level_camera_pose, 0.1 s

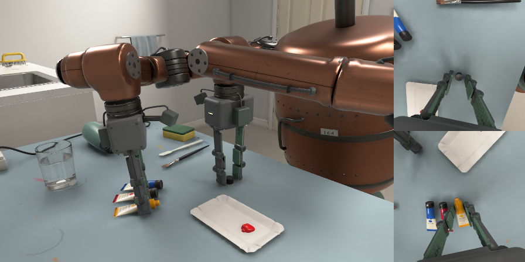R -121 323 528, 8 100 2, 16 0 -99, 30. L 63 323 628, 0 100 0, 85 0 53, 34. Camera 348, -1 33 95, 100 4 0
R470581382508600502516500401030 L516581407500600500585500553034

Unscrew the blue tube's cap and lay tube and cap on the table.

R470577382 L515576407497600501585502553034
